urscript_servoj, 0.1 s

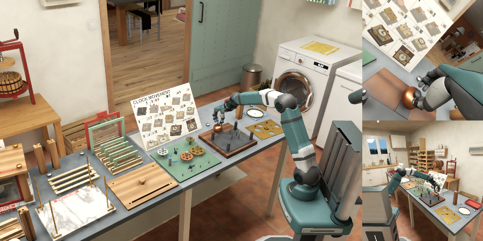R joints 59 29 88 25 0, 401 -547 92, 0 0 -100, 51 -86 0, 29, tips 15 25 125, 21 69 126, 4 69 126. Torso joints 471. Base. Camera 703 1196 1186, -4 -85 -53, -100 2 3
servoj([1.0368, 0.5135, 1.5393, 0.4434, -0.0044])
rq_move(177)
set_thumb([0.015, 0.025, 0.125])
set_index([0.021, 0.069, 0.126])
set_middle([0.004, 0.069, 0.126])
set_torso([0.471])
set_base([0.000, 0.000, 0.0000])

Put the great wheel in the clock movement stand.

servoj([1.0159, 0.4739, 1.5372, 0.4856, -0.0088])
rq_move(184)
set_thumb([0.015, 0.026, 0.125])
set_index([0.021, 0.067, 0.126])
set_middle([0.004, 0.068, 0.126])
set_base([0.000, 0.000, -0.0002])
